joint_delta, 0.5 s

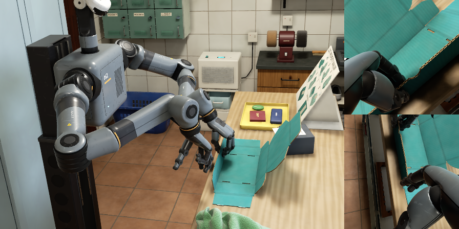R joints 28 71 -28 129 76 -84 7, 461 -226 960, -25 -27 -93, 63 69 -36, 96, tips 17 -13 122, 29 105 124, 6 105 125, -13 40 67. L joints 51 46 -71 117 30 -77 78, 524 29 882, -8 1 -100, -99 11 8, 0, tips 17 -41 122, 24 -56 124, 6 -55 124, -13 -52 121. Torso joints 658. Base. Camera 747 -1454 1688, -24 89 -39, 97 24 -5

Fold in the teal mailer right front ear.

R511450436464441520489500t500500500i500501500m500502500r500500500 L495496494490500506500501t505470484i499517492m500510496r500505498 B500500500
